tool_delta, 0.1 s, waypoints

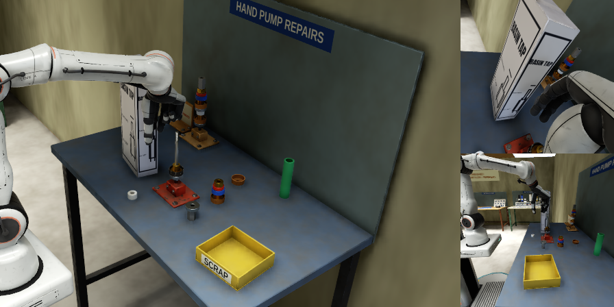R -182 745 1389, -11 99 2, 16 0 99, 65, tips 21 23 176, 34 110 178, 9 109 178, -14 57 94, -30 55 84. Camera 981, 3 50 86, 100 -7 0

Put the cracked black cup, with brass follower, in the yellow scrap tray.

R453521457500511506499t500501500i500499499m500500500r500500500l500501499
